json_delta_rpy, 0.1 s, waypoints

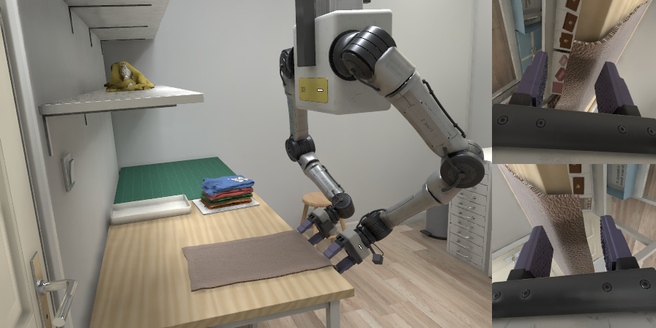R 75 -113 -4, 85 0 -53, -53 1 -85, 55. L 76 103 -4, 85 -1 -53, 53 0 85, 55. Base. Camera 608 1152 576, -24 -95 -22, -96 26 -6

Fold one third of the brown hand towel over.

{"right": {"position": {"x": 3.9, "y": -1.1, "z": 0.0}, "rotation": {"roll": -0.1, "pitch": -6.1, "yaw": 0.0}, "grip": 0.54}, "left": {"position": {"x": 4.4, "y": 0.9, "z": 0.0}, "rotation": {"roll": -0.1, "pitch": -6.1, "yaw": 0.0}, "grip": 0.53}, "base": {"forward": 0.0, "left": -0.3, "turn_left": 0.0}}
